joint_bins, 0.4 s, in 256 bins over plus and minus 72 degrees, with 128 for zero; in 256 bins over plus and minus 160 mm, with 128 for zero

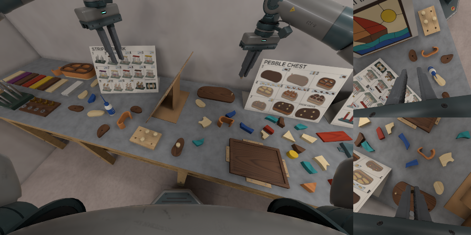R joints 101 46 -85 87 -83 103 -141, 657 -325 259, 0 0 -100, -6 100 0, 8. L joints 114 38 -93 85 -72 102 -73, 646 256 337, 0 -1 -100, -85 52 0, 26. Torso joints 741. Base. Head 0 52. Camera 134 2 579, 62 0 -79, 0 -100 0

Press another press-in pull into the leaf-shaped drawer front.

128 128 128 128 128 128 128 0 128 128 128 128 128 128 128 51 128 132 154 144 128 128
